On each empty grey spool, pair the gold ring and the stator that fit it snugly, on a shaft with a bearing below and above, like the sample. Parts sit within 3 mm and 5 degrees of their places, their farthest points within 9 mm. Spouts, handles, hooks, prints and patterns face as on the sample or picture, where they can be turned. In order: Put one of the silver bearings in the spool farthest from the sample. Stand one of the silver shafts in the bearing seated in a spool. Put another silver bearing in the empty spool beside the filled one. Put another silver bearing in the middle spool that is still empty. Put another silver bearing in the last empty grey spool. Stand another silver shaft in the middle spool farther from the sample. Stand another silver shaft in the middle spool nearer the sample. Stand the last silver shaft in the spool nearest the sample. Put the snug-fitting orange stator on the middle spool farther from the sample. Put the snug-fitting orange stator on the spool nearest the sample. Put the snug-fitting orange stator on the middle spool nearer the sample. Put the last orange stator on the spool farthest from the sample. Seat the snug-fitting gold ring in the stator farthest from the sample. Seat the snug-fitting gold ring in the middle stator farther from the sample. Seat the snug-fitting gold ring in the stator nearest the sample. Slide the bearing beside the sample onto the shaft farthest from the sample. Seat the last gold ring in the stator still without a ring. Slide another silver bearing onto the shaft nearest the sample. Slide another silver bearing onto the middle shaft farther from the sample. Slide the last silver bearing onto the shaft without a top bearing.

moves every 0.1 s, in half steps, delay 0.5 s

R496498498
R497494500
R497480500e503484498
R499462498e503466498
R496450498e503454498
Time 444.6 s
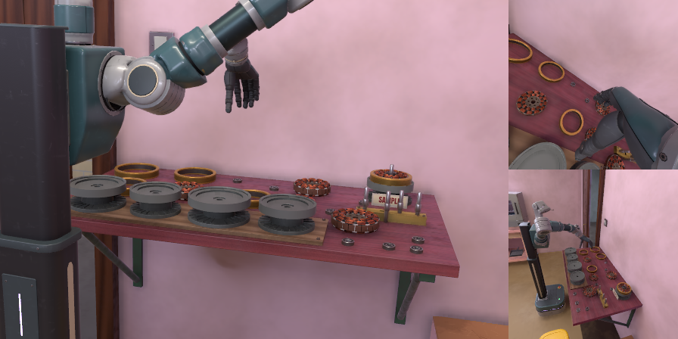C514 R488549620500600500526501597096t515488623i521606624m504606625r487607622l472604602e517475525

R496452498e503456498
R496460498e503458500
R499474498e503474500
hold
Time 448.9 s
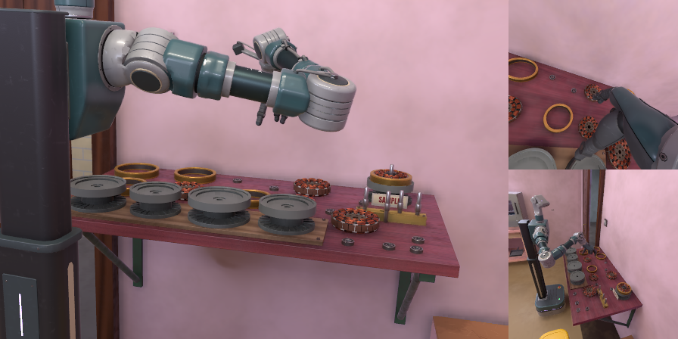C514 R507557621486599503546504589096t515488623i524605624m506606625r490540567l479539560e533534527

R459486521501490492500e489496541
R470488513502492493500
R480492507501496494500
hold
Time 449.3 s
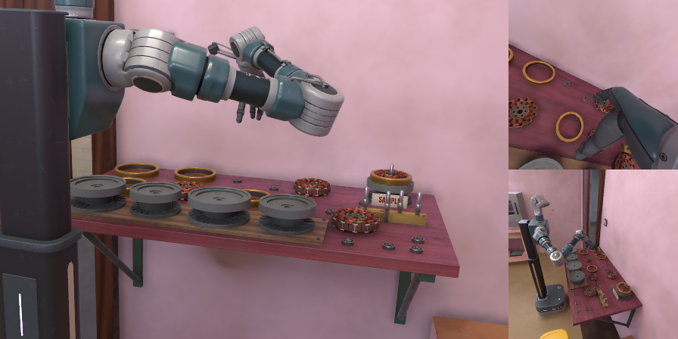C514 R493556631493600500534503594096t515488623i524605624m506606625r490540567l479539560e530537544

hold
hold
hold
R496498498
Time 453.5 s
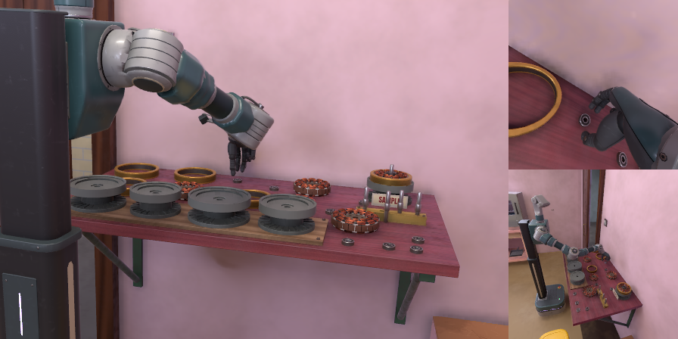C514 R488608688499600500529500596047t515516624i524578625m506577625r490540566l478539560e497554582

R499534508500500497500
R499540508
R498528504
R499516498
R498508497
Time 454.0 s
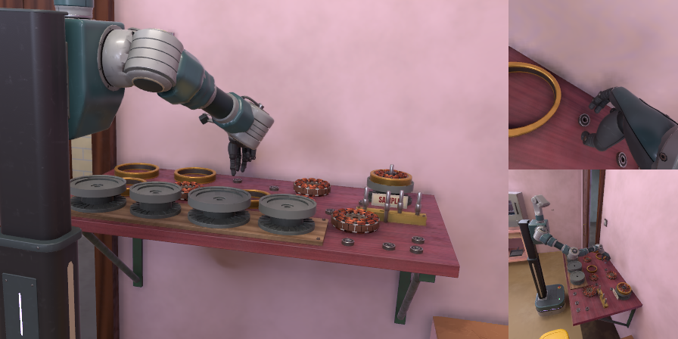C514 R488609689499600500529500596047t515516624i524578625m506577625r490540566l478539560e496554583

hold
hold
R498502497t500505500i500495500m500495500
R498500497
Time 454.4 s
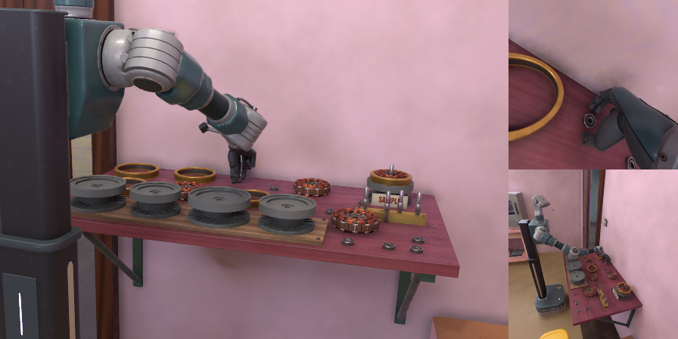C514 R489616690501600500529500596046t515516624i524577625m506577625r490540566l478539560e493556584

Ri500495500m500495500
R498500497t500503500i500495500m500495500
Rt500503500i500495500m500495500
Ri500495500m500495500
Rt500503501i500494500m500495500
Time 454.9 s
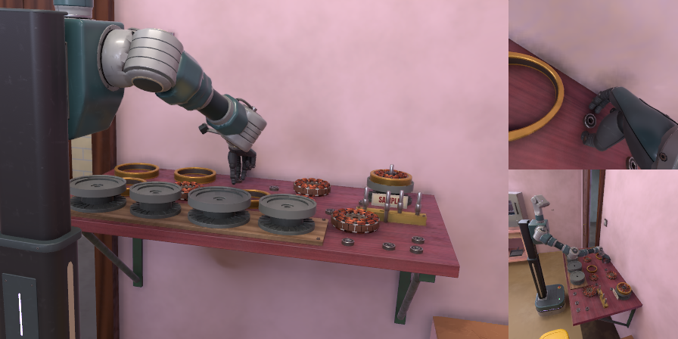C514 R489616690501600501529499596043t515518624i524576625m506575625r490540566l478539560e493556584

Rt500503501i500494500m500495500
Rt500504500i500494500m500495500
Rt500506500i500494500m501500500
Rt500501500i500494500
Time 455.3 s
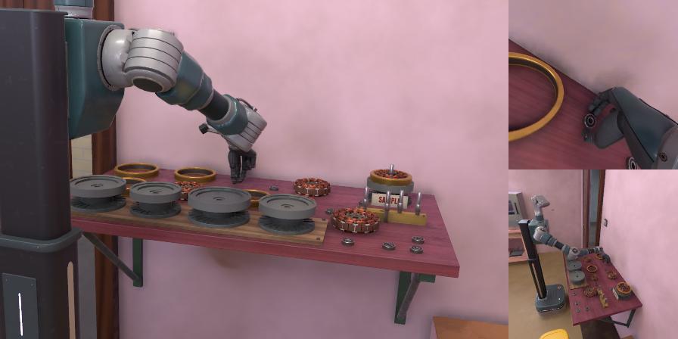C514 R489616690501600501529499596033t515522624i524572626m506569625r490540566l478539560e493556584

Ri500493500
Rt500505499i499497499m500496499r500500499l500500499
Rt501512497i499496498m499494498r500501498l500500498
R496498495t501517496i499495498m499493498r500500497l501500497
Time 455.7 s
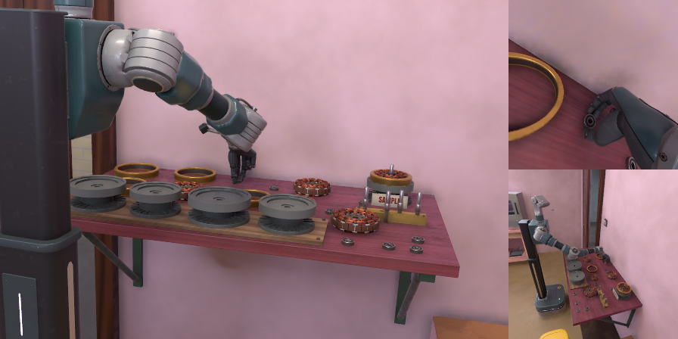C514 R489615690500600501529499596026t515524625i524565626m506564626r490540566l478539560e493556584

R490480490500498500500i499494498r500500497
R480460483500494500500t501514497r500500497l501501497e526490488
R457450463500486500500i499493498r500500497e541492474
R435454441500478500500r500500497l500500498
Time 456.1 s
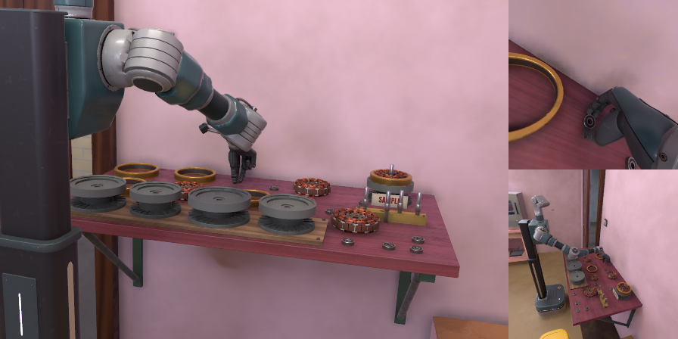C514 R489615690500600501529499596024t515524625i524563626m507564625r490540566l478539560e493556584

R420464428500474500500r500500497l500500498
R416470426500472500500
R413474425498472501500r500501497l500501498
R412474424498472501500
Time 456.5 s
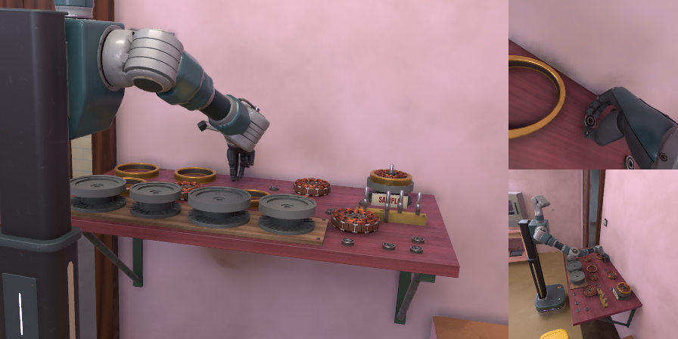C514 R486611688501600501526499597023t515526625i524563626m506564626r490540562l479540556e498555581

R410474425498472501500i498493498l500501498e519500478
R412474424500472500500
R412474424500472500500r500501499l500501498
R412474424498472501500
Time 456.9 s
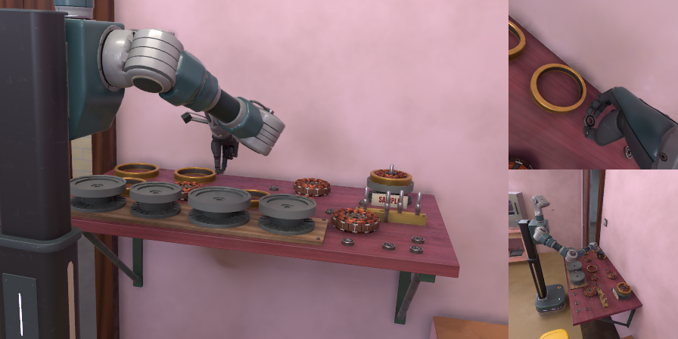C514 R470604673501600501508499600022t515526625i524563626m506564626r490540559l479540554e506557572

R413472425498470501500
R413474425498470501500r499501499
R412474424499472498500
R412474424500472500500e488498514
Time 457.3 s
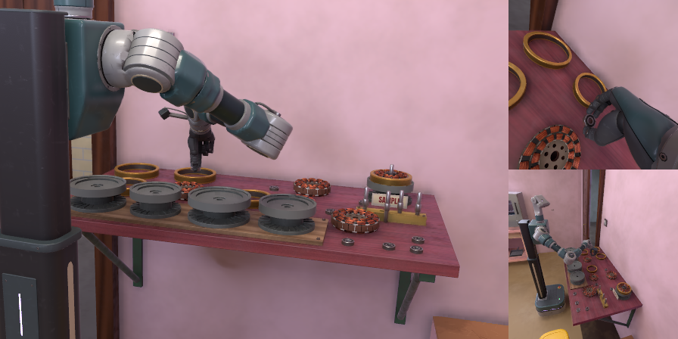C514 R453599658501600501489499599023t515526625i524563626m506564626r490541557l478541552e509558568

R413474425500472500500
R413474425498472501500
R412474424498472501500
R413474425500472500500
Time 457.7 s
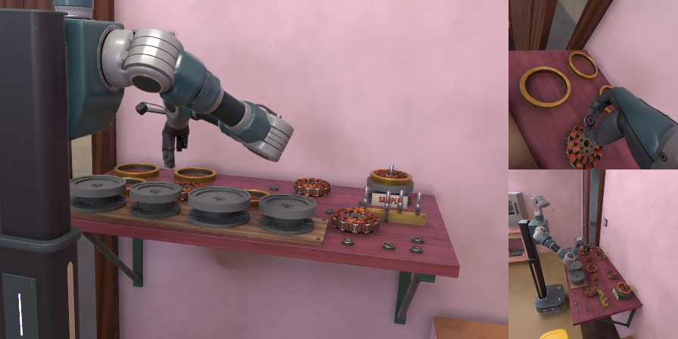C514 R436593642500600501469499595023t515526625i524563626m506564626r490542556l478542551e508559568

R414476427500474500500
R421482432499476498500
R435498444499480498500
R453516458500484500500
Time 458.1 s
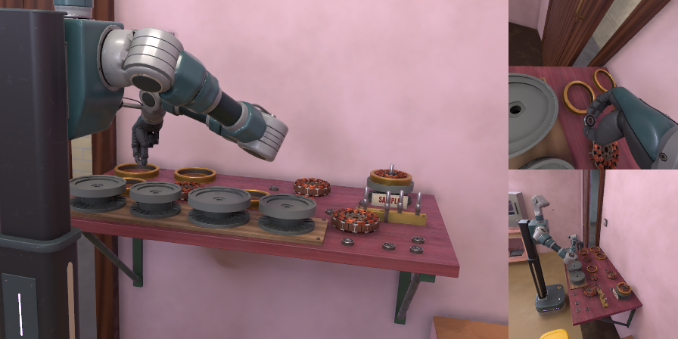C514 R418588627500600501451499587023t515526625i524563626m506564626r490542556l478542551e503560572

R473526475498490501500
R489524488
R495514496
R496506498
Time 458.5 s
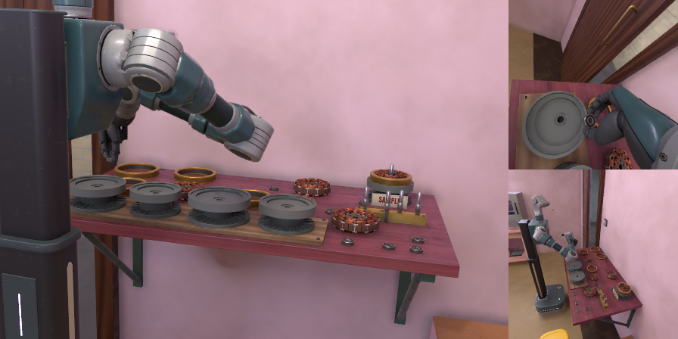C514 R402584612501600501436499577023t515526625i524563626m506564626r490542556l478542551e494562579

hold
hold
hold
hold
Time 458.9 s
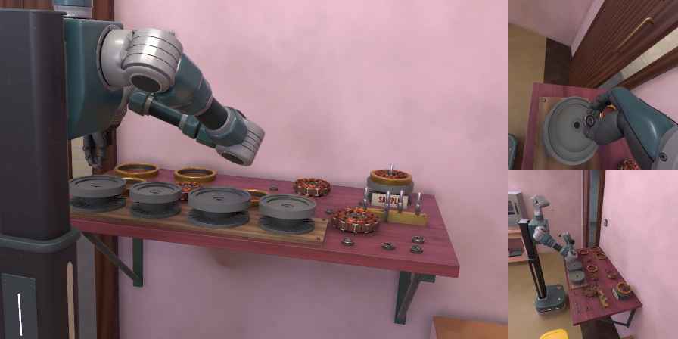C514 R398589608500600501431500573023t515526625i524563626m506564626r490542556l478542551e493565577

hold
hold
hold
R498502501
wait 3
R498526497
R496550495
R496554495t500513497m500493497r500501500e506516478
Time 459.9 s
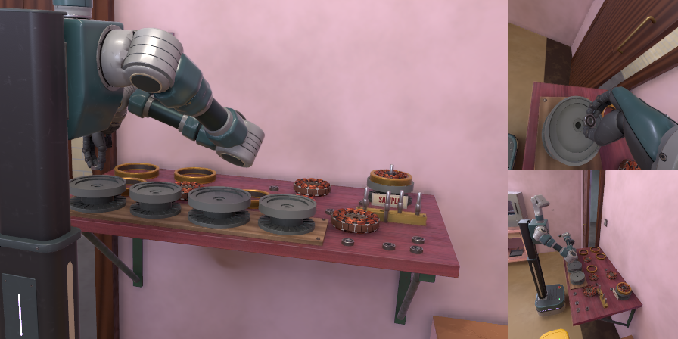C514 R398589608500600500431500573023t515526625i524563626m506564626r490542556l478542551e493565577

R498542497e506510485
R499528498
R499516498
R497506500
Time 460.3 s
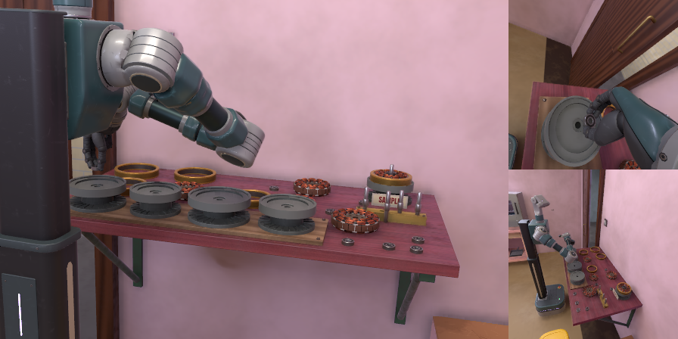C514 R398593608500600500431500573023t515526625i524563626m506564626r490542556l478542551e493567575

hold
hold
R498502501
R500498500t501510497i499495498m500495498
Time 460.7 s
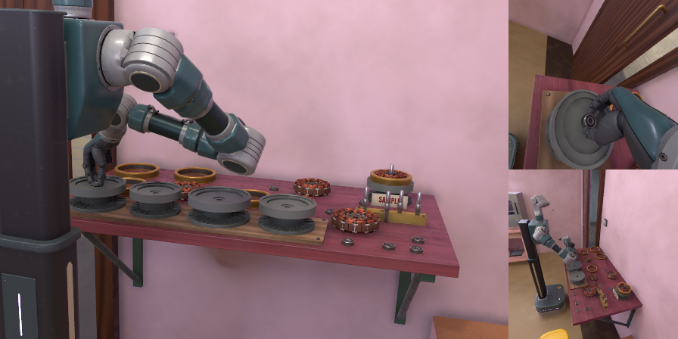C514 R397600608500600500431500573022t515526625i524563626m506564625r490543556l478542551e494569573

Rt500503499i500498499m500498499
Rt500499500i500501500m500501500
R496498498t500499500i500502500m500502500
Rt500499500i500502500m500502500
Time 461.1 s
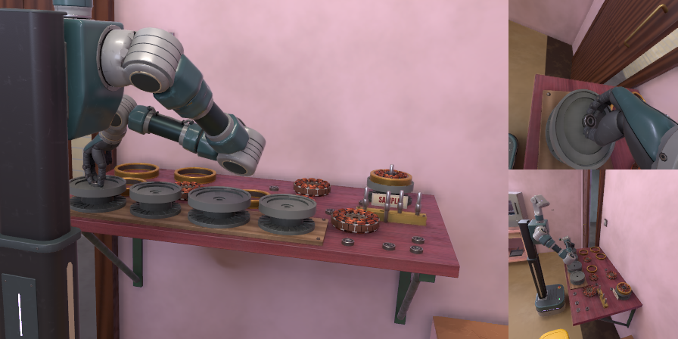C514 R397600608500600500431500573023t515526625i523563626m506564625r490543556l478542551e494569573

Rt500498500i500503500m500502500
Rt500495500i500507500m500506500r500499501l500499501
Rt500497500i500508500m500506500r500500503
Ri500505500m500505500r500499505l501498505
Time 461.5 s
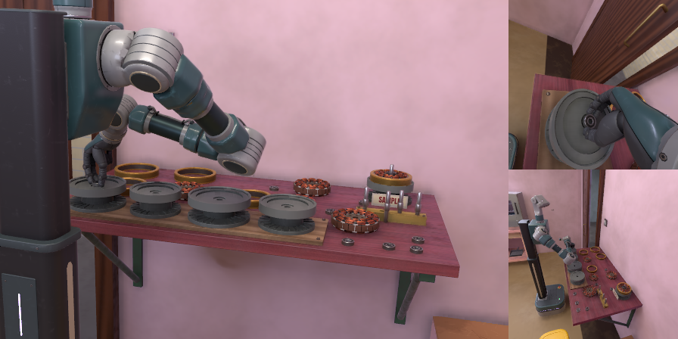C514 R397600608500600500431500573026t514524625i524564626m506565625r490543556l478542551e494569573

Rt501501500i500502500r500497505l501499504
R499498498r500498505l501499506
R499486496r500500503
R499474496r500501503l501499504
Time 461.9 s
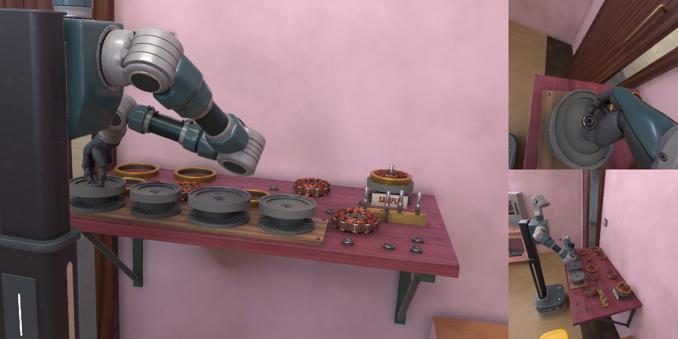C514 R397600608500600500431500573035t514520625i524571625m506570625r490542557l478541551e494569573

R498478497r500500502l500500502
Rl500500501
Rr500499501
hold
